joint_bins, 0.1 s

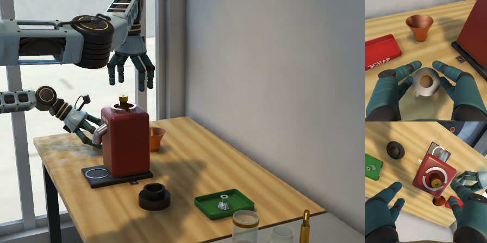R joints 83 8 -71 62 -105 102 121, 556 -34 284, 0 0 -100, -35 94 0, 89, tips 18 -52 131, 19 53 131, -19 53 132, -19 -52 131. L joints 3 16 -7 88 52 -44 45, 561 182 50, 66 -48 -58, -58 -81 0, 18, tips 19 19 129, 19 -16 128, -19 -32 131, -19 33 131. Torso joints 707. Base. Camera -90 -1253 642, 53 78 -33, 83 -56 1

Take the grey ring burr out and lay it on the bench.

128 123 128 121 126 128 151 202 128 128 128 128 128 128 128 128 128 128 128 128 128 128 128 127 129 129 127 0 128 129 129 128 128 128 128 128 128 128 128 128 128 128 128 128
